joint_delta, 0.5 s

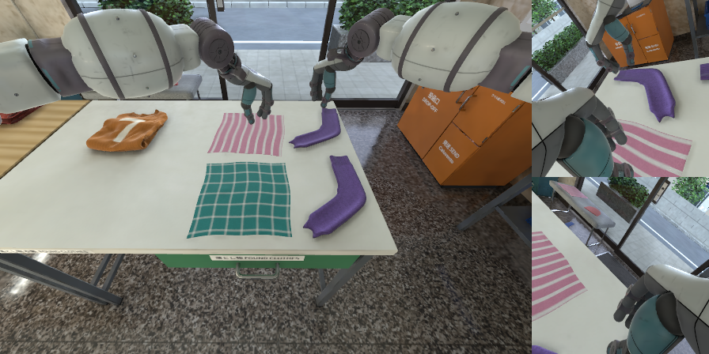R joints 127 41 -94 80 79 -53 23, 942 -193 918, 0 1 -100, 94 34 1, 30, tips 21 33 153, 30 83 155, 6 83 155. L joints 126 36 -92 92 84 -53 12, 843 30 911, 0 1 -100, -70 72 1, 29, tips 21 -33 153, 30 -83 155, 6 -83 154. Torso joints 329. Base. Head 0 48. Camera 244 0 1277, 67 0 -74, 0 -100 0

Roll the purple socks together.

R482438497330501513491501t500500500i500500500m500500500 L472409515436559509368501t500500500i500500500m500500500 T499 B500500500
